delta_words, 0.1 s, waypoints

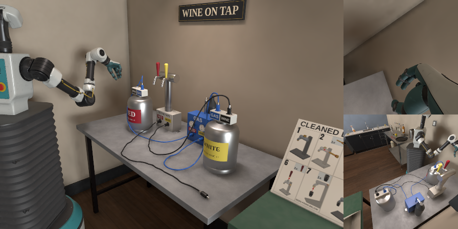R -387 319 1772, 38 92 0, 30 -13 95, 30, tips 15 24 124, 24 70 125, 6 69 125, -10 40 66, -21 39 59. Base. Camera 1363, 0 32 95, 100 -1 0

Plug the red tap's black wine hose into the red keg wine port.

R left 14 up 41 near 12 tipaway 4 ccw 16 tipleft 8 open 1t500499500i500501500m500500500r500500500l500500500
